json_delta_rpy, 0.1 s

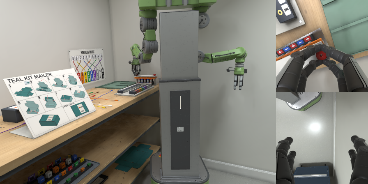R 40 -479 37, 0 0 -100, 89 -46 0, 126, tips 18 -74 147, 18 74 147, -18 74 147, -18 -74 147. L 480 335 111, 0 0 -100, 72 70 0, 0, tips 19 3 146, 18 -5 147, -18 -3 146, -18 7 147. Base. Camera -1508 200 370, 97 6 -22, 5 -100 -5

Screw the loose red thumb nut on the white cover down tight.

{"left": {"position": {"x": 0.7, "y": 0.0, "z": 0.8}, "rotation": {"roll": 0.0, "pitch": 0.1, "yaw": -12.3}, "thumb": {"thumb_x": 0.9, "thumb_y": -0.9, "thumb_z": 0.0}, "index": {"index_x": 0.0, "index_y": 1.3, "index_z": -0.7}, "middle": {"middle_x": 0.0, "middle_y": 0.7, "middle_z": -0.9}, "ring": {"ring_x": 0.0, "ring_y": -1.5, "ring_z": -0.9}}}
